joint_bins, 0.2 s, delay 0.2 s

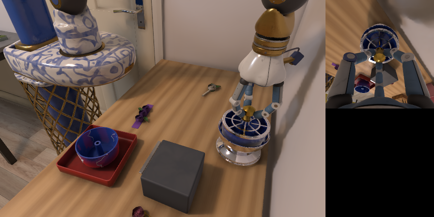R joints 1 57 -18 60 16 66 55, 657 -97 944, -1 1 -100, 30 -96 -1, 24, tips 0 -21 146, 17 9 146, -18 8 146. Torso joints 581. Base. Camera 643 -525 1256, -35 70 -62, 90 43 -3

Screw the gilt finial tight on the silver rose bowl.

137 126 145 129 113 125 53 55 128 126 127 130 129 128 125 129 128 128 128 128 128
